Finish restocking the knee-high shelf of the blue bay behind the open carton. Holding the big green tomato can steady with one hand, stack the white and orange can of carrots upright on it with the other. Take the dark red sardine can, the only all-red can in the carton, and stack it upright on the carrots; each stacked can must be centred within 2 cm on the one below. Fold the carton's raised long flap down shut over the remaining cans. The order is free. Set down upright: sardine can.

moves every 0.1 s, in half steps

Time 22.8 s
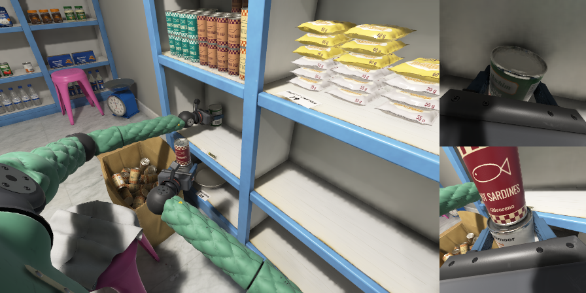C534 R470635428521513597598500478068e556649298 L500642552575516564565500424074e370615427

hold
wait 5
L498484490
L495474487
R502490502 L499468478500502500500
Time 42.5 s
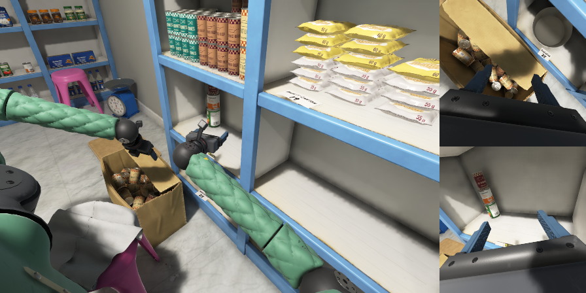C534 R498609447536513592593500463095e562631308 L420651462507588547595508471079e309548396

hold
hold
hold
hold
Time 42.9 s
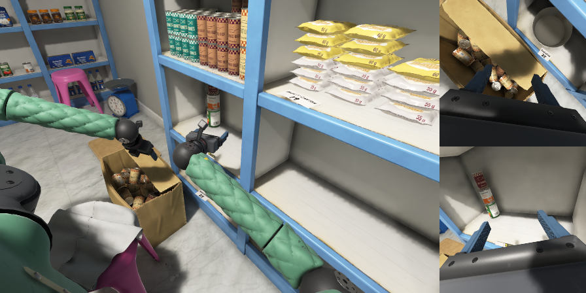C534 R498609447536513592593500463095e562631308 L420651462507588547595508471079e309548396

done
